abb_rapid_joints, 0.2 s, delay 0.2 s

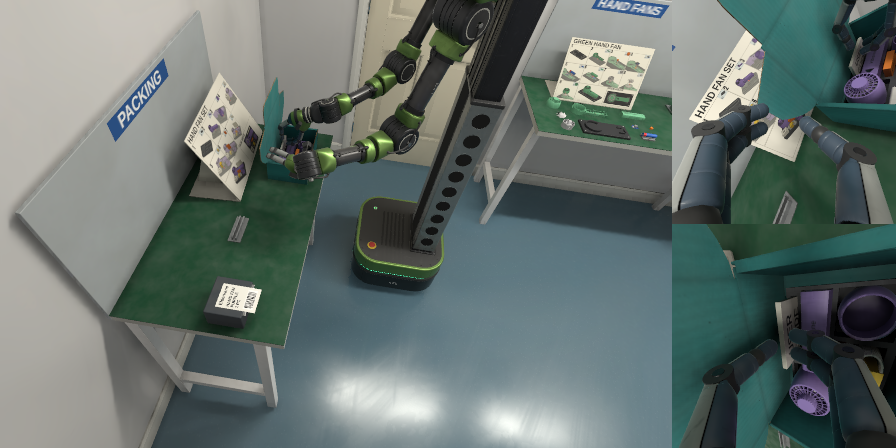R joints -45 19 63 -68 -44 -101, 600 136 79, 48 1 -87, -87 -3 -48, 13, tips 0 -16 145, 12 14 146, -12 14 147. L joints 40 14 84 43 -109 -43, 576 377 192, 77 -56 -32, -56 -35 -75, 34, tips 0 26 145, 12 -25 147, -12 -25 147. Torso joints 722. Base. Camera 303 1349 1083, 3 -63 -78, -99 -14 8
T_ROB_R: MoveAbsJ [-45.3,19.3,63.2,-67.7,-44.4,-101.3], vmax, fine, tool0;
T_ROB_R: g_MoveTo 12.7;
T_ROB_R: Set_thumb [0.0,-15.7,145.5];
T_ROB_R: Set_index [11.5,14.1,146.3];
T_ROB_R: Set_middle [-11.5,14.1,146.9];
T_ROB_L: MoveAbsJ [40.0,14.0,83.7,43.1,-109.4,-42.8], vmax, fine, tool0;
T_ROB_L: g_MoveTo 33.6;
T_ROB_L: Set_thumb [0.0,25.7,145.4];
T_ROB_L: Set_index [11.5,-24.8,146.9];
T_ROB_L: Set_middle [-11.5,-25.2,146.9];
Set_torso [722.4];
Set_base [0.0,0.0,0.0];

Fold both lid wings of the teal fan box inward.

T_ROB_R: MoveAbsJ [-45.4,14.6,78.7,-56.8,-53.8,-107.2], vmax, fine, tool0;
T_ROB_R: g_MoveTo 32.5;
T_ROB_R: Set_thumb [0.0,-25.7,145.5];
T_ROB_R: Set_index [11.5,25.1,146.3];
T_ROB_R: Set_middle [-11.5,25.1,146.9];
T_ROB_L: MoveAbsJ [40.0,14.0,83.6,43.1,-109.4,-42.8], vmax, fine, tool0;
T_ROB_L: g_MoveTo 33.7;
T_ROB_L: Set_thumb [0.0,25.9,145.5];
T_ROB_L: Set_index [11.5,-24.7,147.0];
T_ROB_L: Set_middle [-11.5,-25.1,147.0];
